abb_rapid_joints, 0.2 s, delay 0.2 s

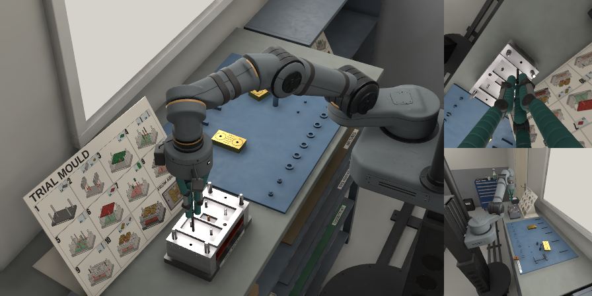R joints -29 -34 49 45 -32 104 37, 414 498 187, -1 1 -100, 13 99 0, 8. Torso joints 782. Base. Camera -127 1411 1331, 34 -66 -67, -89 -45 -1
MoveAbsJ [-28.5,-34.0,48.8,44.7,-32.1,104.4,37.1], vmax, fine, tool0;
g_MoveTo 8.4;
Set_torso [782.2];
Set_base [0.0,0.0,0.0];

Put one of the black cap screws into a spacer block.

MoveAbsJ [-30.8,-31.9,51.0,42.1,-32.3,104.3,37.3], vmax, fine, tool0;
g_MoveTo 0.0;
